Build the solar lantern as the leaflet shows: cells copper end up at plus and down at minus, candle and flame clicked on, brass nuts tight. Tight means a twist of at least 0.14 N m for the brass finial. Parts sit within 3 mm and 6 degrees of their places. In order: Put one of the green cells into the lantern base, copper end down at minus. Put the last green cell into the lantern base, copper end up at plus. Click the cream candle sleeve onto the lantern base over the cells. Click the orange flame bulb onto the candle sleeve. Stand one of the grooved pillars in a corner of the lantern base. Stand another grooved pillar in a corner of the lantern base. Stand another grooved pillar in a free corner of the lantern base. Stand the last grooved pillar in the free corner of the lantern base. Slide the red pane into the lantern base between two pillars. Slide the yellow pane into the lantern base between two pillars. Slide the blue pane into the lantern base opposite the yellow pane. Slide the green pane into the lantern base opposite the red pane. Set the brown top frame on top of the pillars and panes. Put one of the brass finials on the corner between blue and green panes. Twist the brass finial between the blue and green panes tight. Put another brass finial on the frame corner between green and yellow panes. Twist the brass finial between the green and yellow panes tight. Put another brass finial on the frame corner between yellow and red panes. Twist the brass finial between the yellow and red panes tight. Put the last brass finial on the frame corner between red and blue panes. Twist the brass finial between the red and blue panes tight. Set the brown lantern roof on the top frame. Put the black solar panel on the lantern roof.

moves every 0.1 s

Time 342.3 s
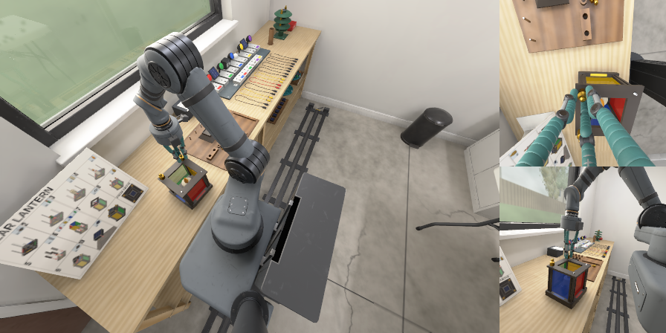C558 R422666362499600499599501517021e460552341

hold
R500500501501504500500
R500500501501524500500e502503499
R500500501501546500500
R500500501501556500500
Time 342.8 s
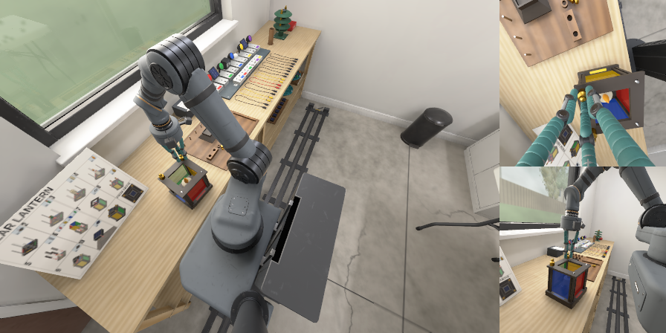C558 R422666362499600500600501492020e461553341

R500500501501559499500
R500500501500559499500
R500500501500558499500
R500500501501558499500
R500500501500558499500e500502500
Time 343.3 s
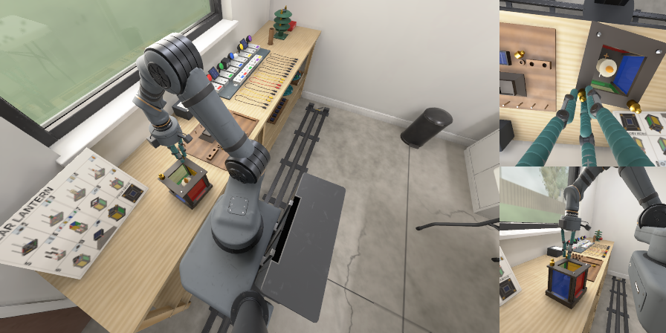C558 R422666362500600501528501404020e460552341

R500500501500559499500
R500500501500559499500
R500500501500558499500
R500500500500558499500
R500500500500559499500
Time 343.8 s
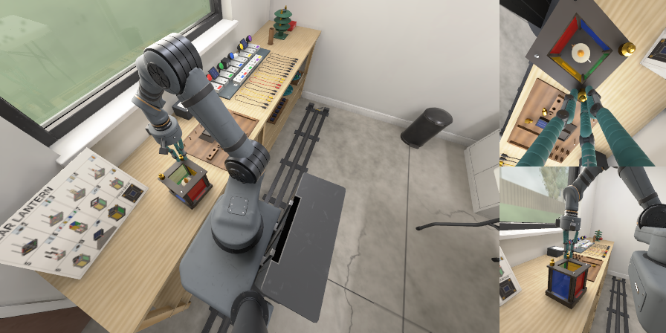C558 R422666362501600500427501432020e460552341

R500500500500559499500e502502500
R500500500501558500500
R500500500501558500500
R500500500500559500500
R500500500500559500500
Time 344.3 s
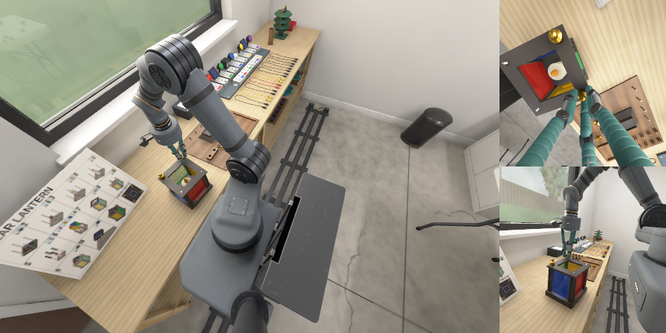C558 R422666362501600499407501535020e460553341

R500500500500558500500
R500500500500558500500
R500500500500558499500
R500500500500558499500e502502500
R500500500501559500500
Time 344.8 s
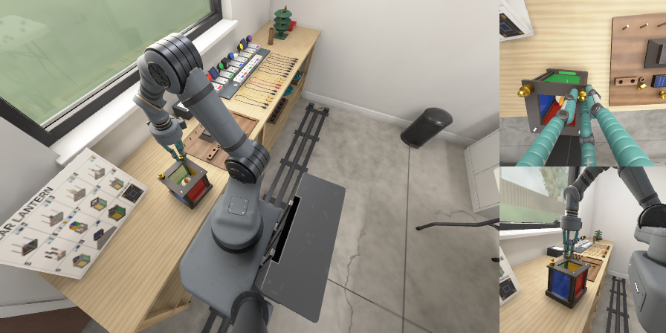C558 R422666362500600499489501599020e461553341

R500500501501555500511
R500500501500534499500
R500500501500512500500
hold
hold
